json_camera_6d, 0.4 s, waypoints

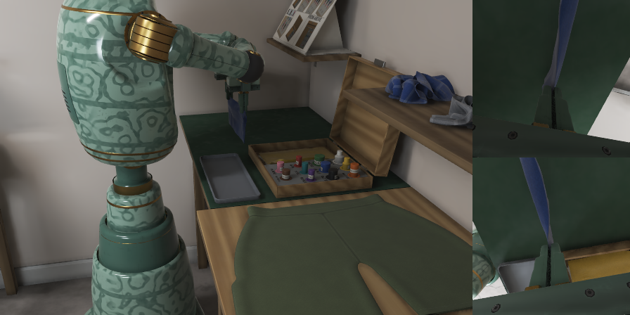R 26 -174 1693, 1 93 38, 97 -10 22, 2. L -27 -245 1871, 1 93 38, -97 10 -23, 2. Base. Camera 630, -1 -92 -38
{"right": {"position": [0.026, -0.174, 1.693], "rotation": [-0.247, -0.365, 0.898, 0.969, -0.105, 0.223], "gripper": 0.002}, "left": {"position": [-0.027, -0.245, 1.871], "rotation": [0.251, 0.364, -0.897, -0.968, 0.102, -0.229], "gripper": 0.002}, "base": [0.000, 0.000, 0.000]}

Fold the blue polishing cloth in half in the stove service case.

{"right": {"position": [0.057, -0.185, 1.677], "rotation": [-0.412, -0.306, 0.858, 0.909, -0.197, 0.367], "gripper": 0.001}, "left": {"position": [-0.028, -0.251, 1.844], "rotation": [0.415, 0.316, -0.853, -0.910, 0.154, -0.385], "gripper": 0.003}, "base": [0.000, 0.000, 0.000]}
